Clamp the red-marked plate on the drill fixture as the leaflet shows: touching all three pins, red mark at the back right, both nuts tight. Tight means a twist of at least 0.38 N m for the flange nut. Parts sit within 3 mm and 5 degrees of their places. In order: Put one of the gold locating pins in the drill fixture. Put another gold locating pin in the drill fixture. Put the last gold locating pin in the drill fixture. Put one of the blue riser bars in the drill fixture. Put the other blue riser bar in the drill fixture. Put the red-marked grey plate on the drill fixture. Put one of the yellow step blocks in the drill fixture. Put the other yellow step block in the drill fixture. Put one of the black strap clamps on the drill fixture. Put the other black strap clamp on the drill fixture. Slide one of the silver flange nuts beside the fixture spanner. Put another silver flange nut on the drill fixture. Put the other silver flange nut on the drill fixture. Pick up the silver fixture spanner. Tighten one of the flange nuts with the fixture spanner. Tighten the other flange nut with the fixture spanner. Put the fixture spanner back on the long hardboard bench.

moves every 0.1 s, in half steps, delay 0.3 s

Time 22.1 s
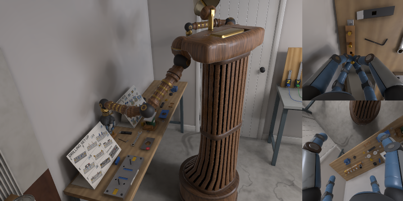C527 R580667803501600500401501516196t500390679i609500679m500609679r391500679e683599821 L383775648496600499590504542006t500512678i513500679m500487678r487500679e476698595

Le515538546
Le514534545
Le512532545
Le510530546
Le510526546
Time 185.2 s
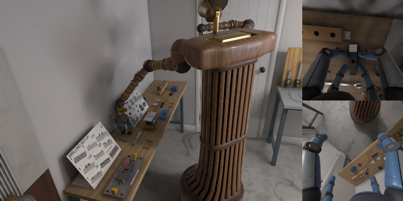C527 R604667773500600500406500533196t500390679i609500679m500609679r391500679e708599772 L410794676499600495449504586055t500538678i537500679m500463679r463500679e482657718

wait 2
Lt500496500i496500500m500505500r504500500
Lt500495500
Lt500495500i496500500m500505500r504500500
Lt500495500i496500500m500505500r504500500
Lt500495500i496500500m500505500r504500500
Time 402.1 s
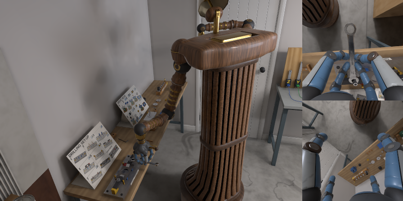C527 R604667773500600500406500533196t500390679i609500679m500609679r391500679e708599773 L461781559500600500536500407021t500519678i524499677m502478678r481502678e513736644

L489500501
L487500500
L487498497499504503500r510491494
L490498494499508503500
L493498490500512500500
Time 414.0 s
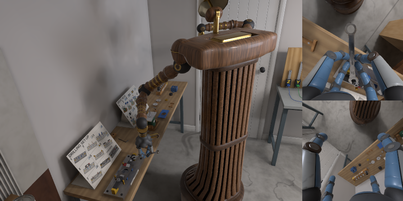C527 R604667773500600500406500533196t500390679i609500679m500609679r391500679e708599773 L463781577499600500584500446021t500519678i525499678m502478678r481502677e468696679

L491498496
L492498493
L492498493
L492498493
L490498494
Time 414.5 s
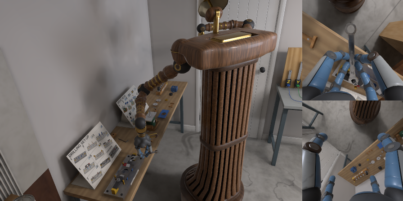C527 R604667773500600500406500533196t500390679i609500679m500609679r391500679e708599773 L461781577500600500586500450021t500519678i525499678m502478678r481502677e467695679

L492498493
L492500493
L492500493
L497498490501504502500e496498493
L503498487501512502500e501504493
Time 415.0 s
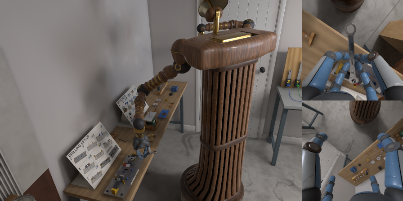C527 R604667773500600500406500533196t500390679i609500679m500609679r391500679e708599773 L458781575500600500587500450021t500519678i524499678m502478678r481502677e466695677

L504498487500514500500
L505498488500514500500
L504498487500514500500
L504498487500514500500
L504498487500514500500t500488493i489510494
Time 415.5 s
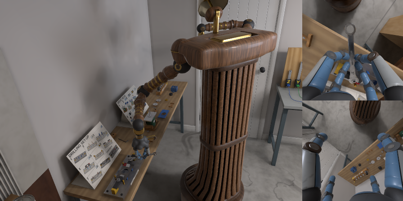C527 R604667773500600500406500533196t500390679i609500679m500609679r391500679e708599773 L458781573499600500581501442021t500519678i524498678m502478678r481502678e466697674

L503498485498516501500
L503498485498516501500
L503498485500514500500e503510492
L503498485500514500500e502508490
L501498484500514500500
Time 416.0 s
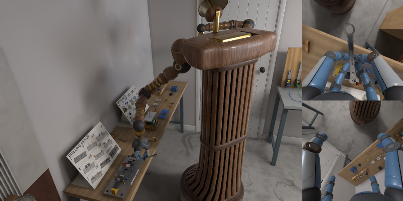C527 R604667773500600500406500533196t500390679i609500679m500609679r391500679e708599773 L458781570499600500572501431021t500519677i524498677m502478678r481502678e469701672

L501498484498514501500
L501498484498516501500
L501498484500516500500
L501498484500514500500
L501498484498514501500
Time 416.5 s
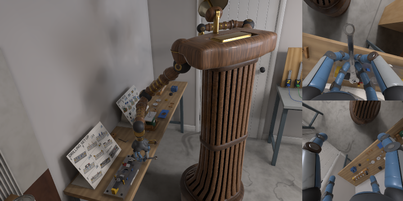C527 R604667773500600500406500533196t500390679i609500679m500609679r391500679e708599773 L458781567499600501564501423021t500519677i524498677m502478678r481502677e470704669

L499498485498516501500
L499498485500516500500e504508491
L498498483500514500500e502506490
L498498483498514501500e506510490
L498498483498516501500e509512491
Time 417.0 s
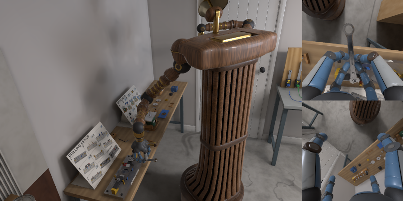C527 R604667773500600500406500533196t500390679i609500679m500609679r391500679e708599773 L458781564500600501552501415021t500518677i524498677m501478678r481502677e472708666

L498498483498516501500e509510491
L503498501500498500500
hold
hold
hold
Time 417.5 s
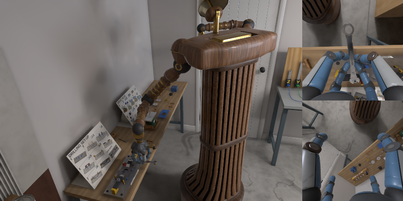C527 R604667773500600500406500533196t500390679i609500679m500609679r391500679e708599773 L458781561500600501542501409021t500518677i524497677m501478678r481502678e474710662

hold
hold
L501498493498512501500
L498498488498518501500
L500498491500512500500
L499498494m493516492
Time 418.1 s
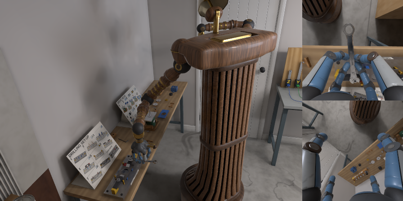C527 R604667773501600500406501533196t500390679i609500679m500609679r391500679e708599773 L458781562500600501543501410021t500518677i524498677m501478678r481502678e473710663

hold
hold
L501498502500492500500
L504498507500484500500
L503498505498488501500
hold
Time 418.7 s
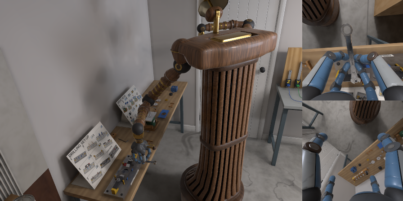C527 R604667773500600500406500533196t500390679i609500679m500609679r391500679e708599773 L458781561500600501538501407021t500518677i524497677m500478678r480502678e475711663

Li490511495m493517491r512490493
hold
L503500501
L506500499
L511498499
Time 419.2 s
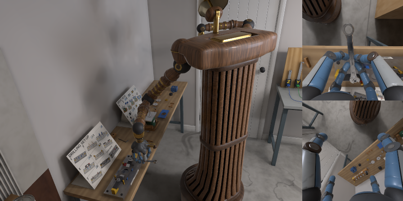C527 R604667773501600500406501533196t500390679i609500679m500609679r391500679e708599773 L458781562499600500544500410021t500518677i524497677m501478678r481502677e474710664

L517498498
L521498498e500500504
L524498499
L522498500
L520498499
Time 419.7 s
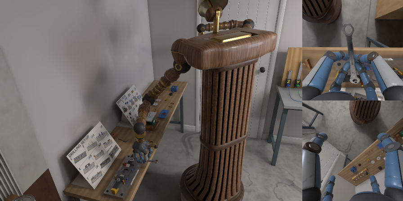C527 R604667773501600500406501533196t500390679i609500679m500609679r391500679e708599773 L461781562499600500544500410021t500518677i524497677m501478678r481502677e475711665

L512496498502498499500
L500484496502484499500
L489472492500468500500e464468501
L479474490499450498500e448452500
L475482491501434497500e440444497
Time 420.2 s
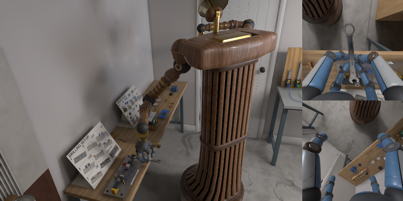C527 R604667773500600500406500533196t500390679i609500679m500609679r391500679e708599773 L465780562500600501546501411021t500518677i524498677m502478678r481502677e476711665

L472486490502428499500e441442495
L471486488500430500500e444440493
L473486487499430498500e449440493
L474486489499428498500e453442493
L472486490499428498500e457442491
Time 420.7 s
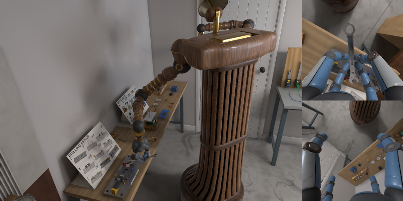C527 R604667773500600500406500533196t500390679i609500679m500609679r391500679e708599773 L458775560500600501587501450021t500518677i524498677m502478678r481502677e462699663

L472486490500430500500e460444489
L472486490500430500500e464444487
L474486489499430498500e469446487
L474486489499430498500e471448488
L474486489500428500500e474452484
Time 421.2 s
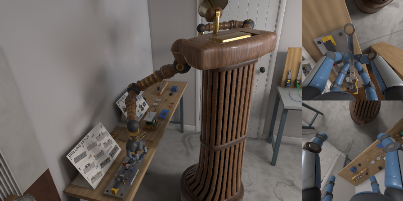C527 R604667773500600500406500533196t500390679i609500679m500609679r391500679e708599773 L449771557500600501597499524021t500518677i524498677m502478678r481502677e447680657

L472488490500428500500e477454485
L472492490500430500500e478456484
L474498489500430500500e482462482
L474502489498428501500e485466483
L474504489498428501500e486470482
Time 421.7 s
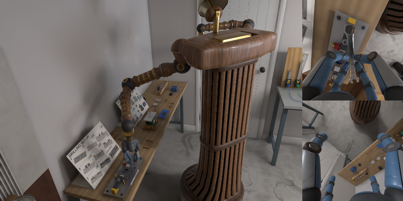C527 R604667773500600500406500533196t500390679i609500679m500609679r391500679e708599773 L442769554501600501565499576021t500518677i524498677m502478678r481502677e441669652

L475508491500430500500e488474481
L472508490500430500500e490476480
L474508489499428498500e492480480
L474508489500428500500e493482481
L474510489498430501500e493486479
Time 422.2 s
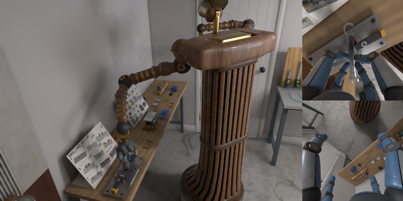C527 R604667773501600500406501533196t500390679i609500679m500609679r391500679e708599773 L434771551500600501501499600021t500518677i524498677m502478678r481502677e436660646

L475510491498430501500e493484479
L475508491500428500500e494484480
L474508489500428500500e496492479
L474508489498430501500e497496481
L475510491498430501500e497494481
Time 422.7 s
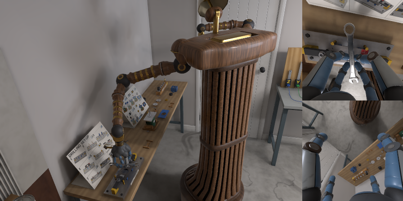C527 R604667773500600500406500533196t500390679i609500679m500609679r391500679e708599773 L426774548500600501436500577021t500518677i524498677m502478678r481502677e434655639

L475512491498430501500e498498483
L479518490498442501500e501506484
L486522494501460502500
L494514497501480502500
L502502499498494501500
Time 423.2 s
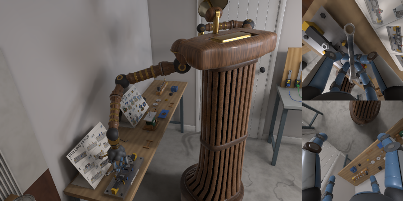C527 R604667773500600500406500533196t500390679i609500679m500609679r391500679e708599773 L418779545500600500401500516021t500518677i524498677m502478678r481502677e433654631

hold
hold
L502498499
hold
L504498498
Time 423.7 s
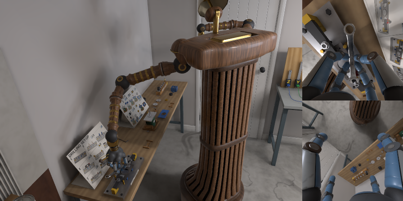C527 R604667773501600500406501533196t500390679i609500679m500609679r391500679e708599773 L417781545500600500400500507021t500518677i524498677m502478678r481502677e433655631

L505496502
L506494508
L507494510500498500500
L507496510
L507498510
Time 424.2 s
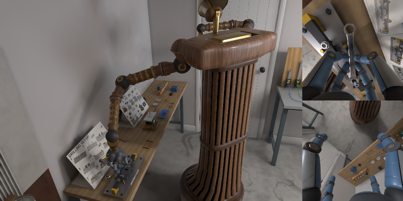C527 R604667773501600500406501533196t500390679i609500679m500609679r391500679e708599773 L417781546500600500400500507021t500518677i524498677m502478678r481502677e433654632

L507498510
L510498511
L504498498m491517491r510491495
hold
hold
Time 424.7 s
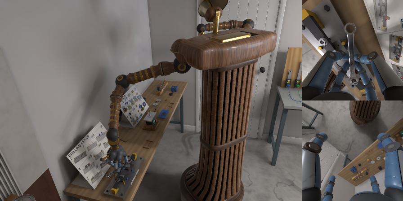C527 R604667773501600500406501533196t500390679i609500679m500609679r391500679e708599773 L417781548499600499400500506020t500519677i525499678m503478678r482502677e433654634

Lt500489494r511491494
hold
hold
L502498495
L499498489i488509494m490516491r510491495
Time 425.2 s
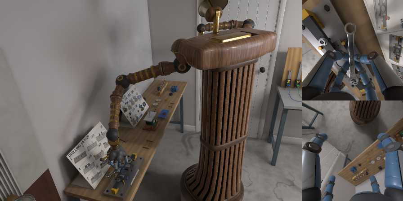C527 R604667773500600500406500533196t500390679i609500679m500609679r391500679e708599773 L417781548500600500400500506020t500518677i525499678m503479678r482502677e433654634

L496498484
L494498483
L491496482
L490496480
L494496483
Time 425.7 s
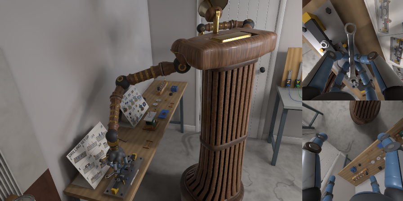C527 R604667773501600500406501533196t500390679i609500679m500609679r391500679e708599773 L416781545500600500400500506020t500519677i525499678m503478678r482502677e434656631

L498494488501498502500
L514476493501488502500
L531456495500472500500e491464505
L552452496500452500500e490456507
L569460494500438500500e492460502
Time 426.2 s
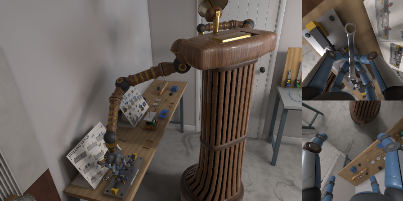C527 R604667773501600500406501533196t500390679i609500679m500609679r391500679e708599773 L415780541500600500400500504020t500519677i525499678m503478678r482502677e434656627

L575476493500432500500
L575494493502432499500
L573518494502432499500e500498478
L570534491502434499500
L557542493500448500500
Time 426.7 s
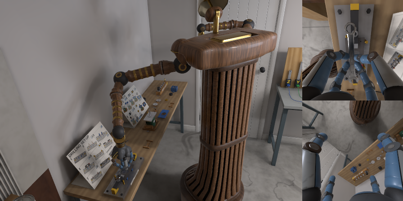C527 R604667773501600500406501533196t500390679i609500679m500609679r391500679e708599773 L433771540499600500415499447020t500519677i525499678m503478678r482502677e432646627

L541540497500464500500
L522524500500480500500
hold
hold
hold
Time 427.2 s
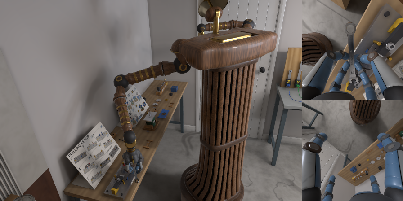C527 R604667773501600500406501533196t500390679i609500679m500609679r391500679e708599773 L446781539499600500445499416020t500519677i525499678m503478678r482502677e433650622

L504498498
hold
Li487509493m489516491r511491494
hold
hold
L503496501r510491494
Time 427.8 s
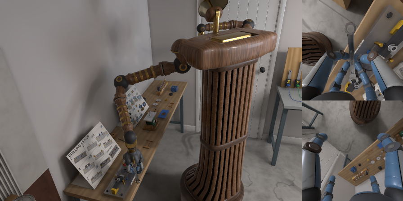C527 R604667773501600500406501533196t500390679i609500679m500609679r391500679e708599773 L446781539499600500446499416020t500519677i525499678m503478678r482502677e433650621

hold
hold
hold
L503498501
L503496505502498499500
L500496509502496499500
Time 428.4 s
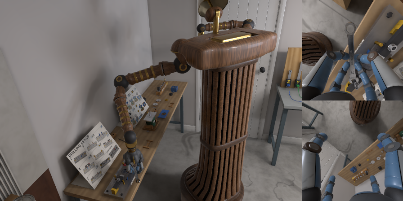C527 R604667773501600500406501533196t500390679i609500679m500609679r391500679e708599773 L446781539499600500446499416020t500519677i525499677m503478678r482502677e433650622

L499496512500496500500
L501496511500496500500
L498496510e498492510
L497496508e498492510
L497498506e498494510
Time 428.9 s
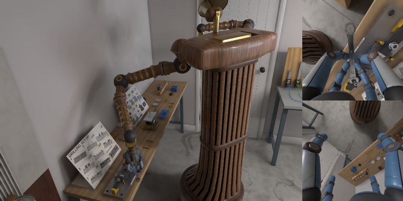C527 R604667773501600500406501533196t500390679i609500679m500609679r391500679e708599773 L445781541499600500448500415020t500519677i525499677m503478678r482502677e432650623

L496498509e499498512
L495498512e499496512
L497498508e499496512
L497498508e499496512
L497498508500502500500e499496512
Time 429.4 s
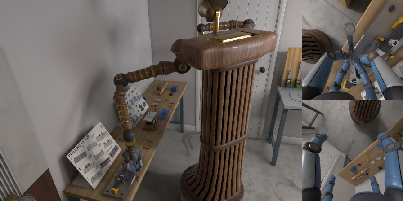C527 R604667773501600500406501533196t500390679i609500679m500609679r391500679e708599773 L444781544499600500448500414020t500519677i525499677m502479678r481502677e432648626

L495498503500508500500
L492498497500512500500
L491496496500514500500
L489496497501514502500
L489496497501514502500
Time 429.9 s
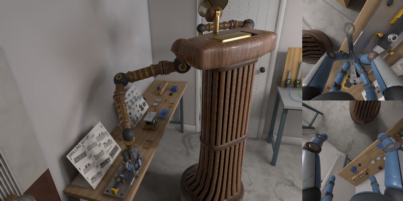C527 R604667773501600500406501533196t500390679i609500679m500609679r391500679e708599773 L442781545500600500445500416020t500519677i525499677m502479678r481503677e432648627

L504498500500496500500
hold
hold
hold
hold
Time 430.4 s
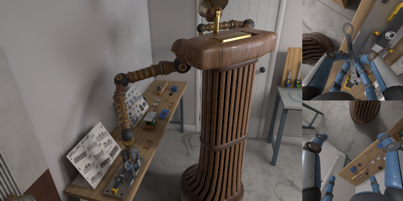C527 R604667773501600500406501533196t500390679i609500679m500609679r391500679e708599773 L441781545500600501442501419020t500518677i525498677m502478678r481503677e432649628

L502496499
L499496498499504503500
L494498497499512503500
L492498497500514500500
L494496497500508500500
L495496498
